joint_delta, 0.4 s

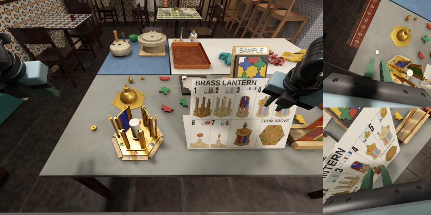R joints 138 66 -110 121 -103 88 94, 474 -364 241, 31 -24 -92, -63 -78 -1, 22. L joints 119 69 -79 123 -102 91 64, 479 335 286, 42 7 -90, 19 -98 1, 16. Torso joints 443. Base. Head 0 47. Camera 172 0 556, 68 0 -73, 0 -100 0

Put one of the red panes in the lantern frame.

R512567485356478536467503 L499500499500499499500500 B500500500
